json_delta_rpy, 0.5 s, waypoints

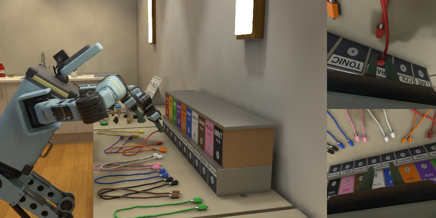R 522 -226 222, 58 0 -82, 0 100 0, 38. L 677 79 84, 50 11 -86, -22 98 0, 19. Base. Camera 296 -1735 557, 21 96 -19, 98 -21 -1

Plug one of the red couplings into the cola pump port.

{"right": {"position": {"x": -0.1, "y": -0.1, "z": 0.3}}, "left": {"position": {"x": 3.9, "y": 111.4, "z": -9.9}, "rotation": {"roll": 0.6, "pitch": -0.4, "yaw": -12.3}, "grip": 0.00}}
